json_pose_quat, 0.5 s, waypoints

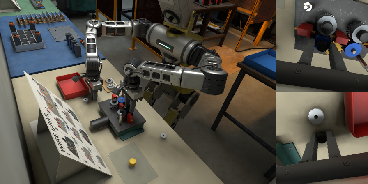R 471 -118 835, 1 0 -100, -14 -99 0, 20. L 425 117 921, 0 0 -100, -15 -99 0, 31. Base. Camera 857 584 1517, -56 -55 -62, -75 65 10
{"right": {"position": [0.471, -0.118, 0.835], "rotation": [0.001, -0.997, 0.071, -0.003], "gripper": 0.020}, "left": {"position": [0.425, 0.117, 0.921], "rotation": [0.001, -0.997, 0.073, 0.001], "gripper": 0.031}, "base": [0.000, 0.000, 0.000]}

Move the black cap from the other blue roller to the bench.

{"right": {"position": [0.470, -0.118, 0.835], "gripper": 0.035}, "left": {"position": [0.425, 0.117, 0.922], "rotation": [-0.002, -0.997, 0.073, 0.001], "gripper": 0.000}}
